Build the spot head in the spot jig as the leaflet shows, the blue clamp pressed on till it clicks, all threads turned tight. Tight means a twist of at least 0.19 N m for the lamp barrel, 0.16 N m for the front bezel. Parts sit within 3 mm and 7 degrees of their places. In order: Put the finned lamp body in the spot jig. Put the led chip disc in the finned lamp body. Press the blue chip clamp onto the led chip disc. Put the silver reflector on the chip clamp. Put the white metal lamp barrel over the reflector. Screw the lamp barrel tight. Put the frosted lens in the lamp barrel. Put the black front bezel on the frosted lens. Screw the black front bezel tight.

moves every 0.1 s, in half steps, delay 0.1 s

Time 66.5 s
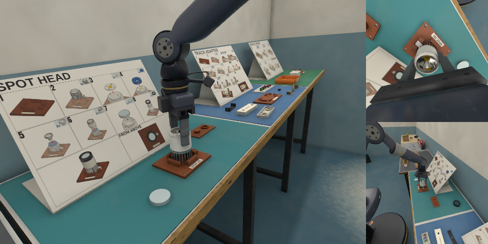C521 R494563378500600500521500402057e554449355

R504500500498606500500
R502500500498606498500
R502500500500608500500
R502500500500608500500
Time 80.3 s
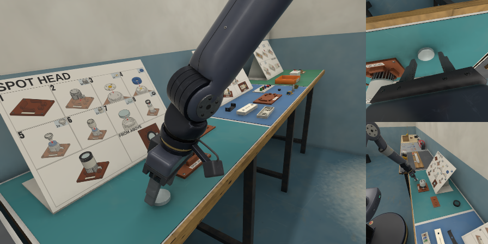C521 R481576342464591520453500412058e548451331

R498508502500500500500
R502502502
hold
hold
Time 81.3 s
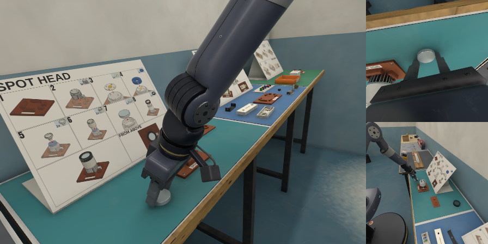C521 R481577343464591520453501412043e547452331

R502498500500500500490
R502498500500500500490
hold
R502492500
R502484502
R504468506
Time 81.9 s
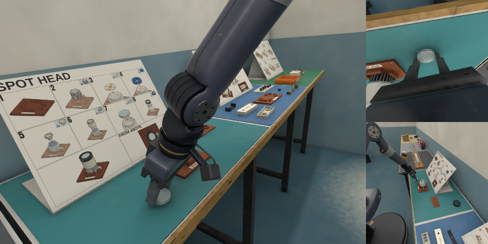C521 R481576342464591520453501412043e548452331

R505448512500502500500
R510432523500504500500
R515424537500504500500
R518426554500504500500
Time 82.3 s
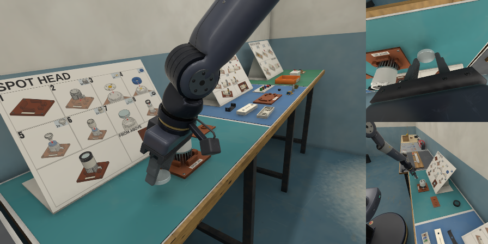C521 R482564346465591520451501413043e554445332

R523436568500504500500
R528454578500504502500
R529470589500504502500
R529484587502504500500
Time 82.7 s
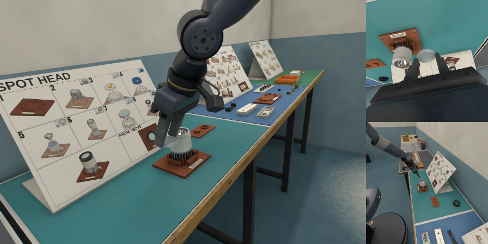C521 R488552364465591521449500414043e565436341

R526492578502504500500
R521498560500504500500
R515502541
R510502523
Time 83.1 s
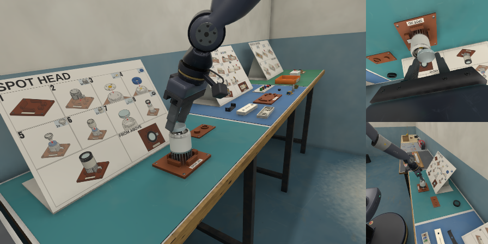C521 R492551376465591522447500415043e567436346

R505500510
hold
hold
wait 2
R502502500
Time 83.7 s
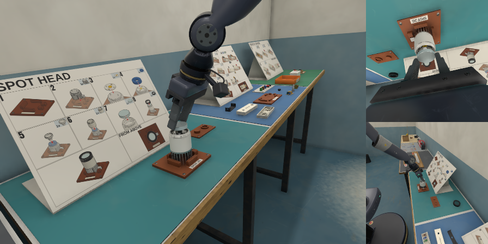C521 R492552378465591522447500416043e567436348

R502506500
R502508500
R502508500
R502508500
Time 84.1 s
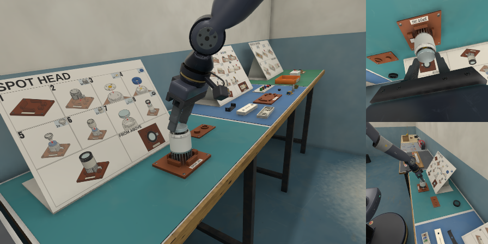C521 R492553378465591522447500415043e566437348

R502506500500500498500
R502504500
R502504500500500500500
hold
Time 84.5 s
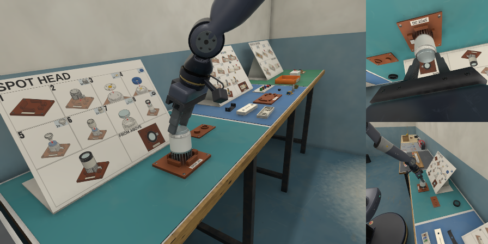C521 R492555378466591522446500416043e565438348

hold
R502498500500500500534
hold
hold
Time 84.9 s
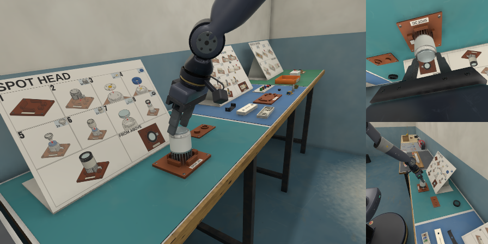C521 R492555378466591522446500416052e565437348

hold
hold
hold
R504498502
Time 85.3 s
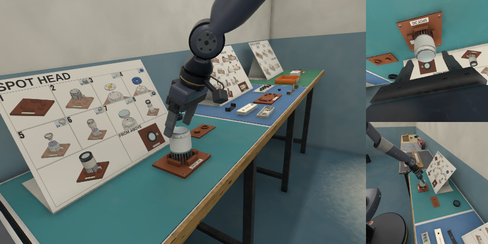C521 R492555378466591522446500416077e565437348

R508494505
R515486511500502500500
R524480530500504500500
R530476552500504502500
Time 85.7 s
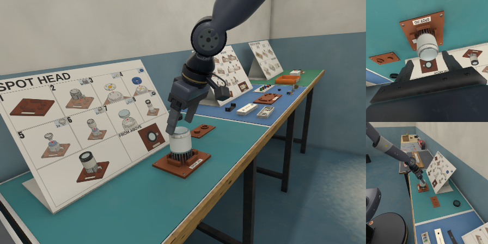C521 R494553380466591522446501416077e566437349

R532480577502506502500
R531486595502508502500
R522496604502508500500
R514506609502508500500
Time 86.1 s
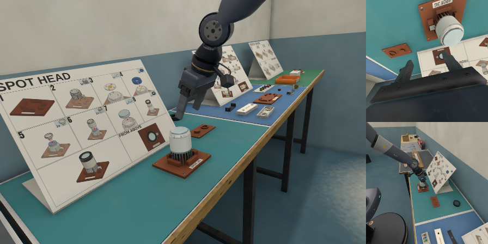C521 R500550398466591524442500419077e571435355

R506512611502508502500
R502516610502510502500
R496520610502510502500
R490524606502508502500
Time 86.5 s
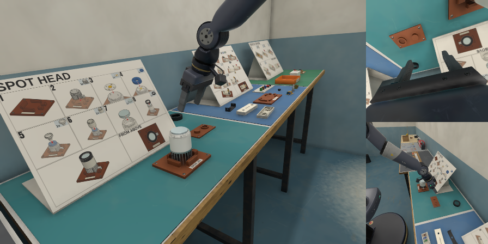C521 R501553422467590527437500423077e570441367

R486526603502508502500
R482530605504508502500
R478534603504508502500
R475536596502508502500
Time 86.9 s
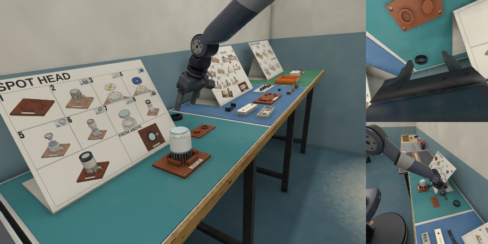C521 R496561448468590531432500427077e564457383

R473532584502508502500
R475530570502506502500
R480522549502504502500
R488514529502504502500
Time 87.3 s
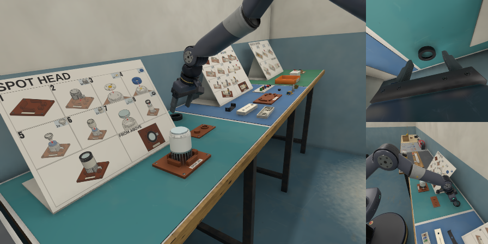C521 R491568463468589532429500430077e560473391

R493504513
hold
hold
hold
hold
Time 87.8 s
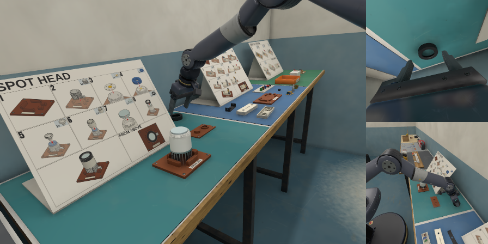C521 R490568465468589533428500431077e559475392

hold
R500496498
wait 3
R498504502500500500495
R496512504
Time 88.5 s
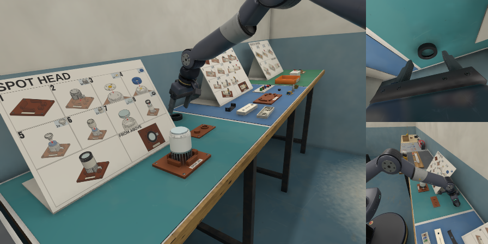C521 R489568465468589533428500431077e559475392

R491522507
R487528509
R487530509
R491526509
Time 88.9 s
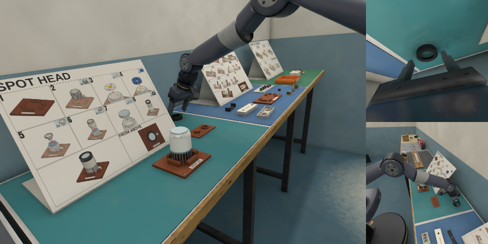C521 R487573467468589533428500431072e558481393

R495516508
R498508504
hold
hold
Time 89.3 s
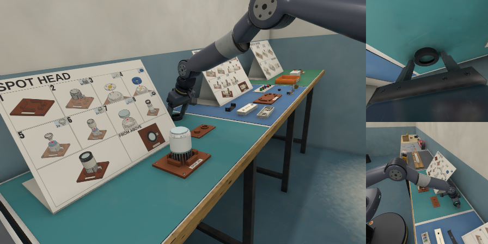C521 R485577468468589533428500431072e556486395

hold
R502498500500500500460
R502498500500500500460
R502498500500500500460
R502500498500500500460
